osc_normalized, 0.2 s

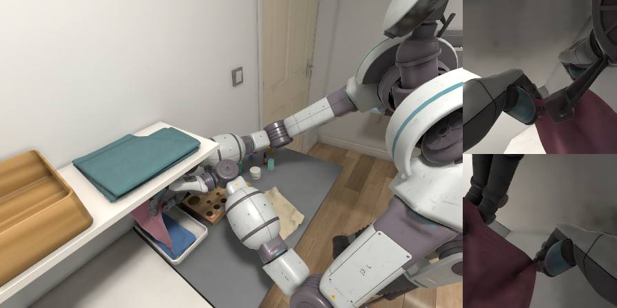R 921 192 239, 60 60 -53, 38 37 85, 0, tips 18 48 154, 30 59 154, 5 60 154. L 758 229 233, 56 57 -60, -43 -43 -80, 0, tips 22 -52 150, 29 -69 153, 6 -68 152. Base. Camera 352 606 755, 28 -78 -57, -96 -27 -9

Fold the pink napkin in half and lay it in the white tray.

[-0.024, -0.040, -0.031, -0.034, 0.042, 0.000, 1.00, 0.000, 0.000, 0.000, 0.000, 0.000, 0.000, 0.000, 0.000, 0.000, -0.019, -0.030, -0.033, -0.026, 0.034, -0.002, 1.00, 0.000, 0.000, 0.000, 0.000, 0.000, 0.000, 0.000, 0.000, 0.000, 0.000, 0.000, 0.000]
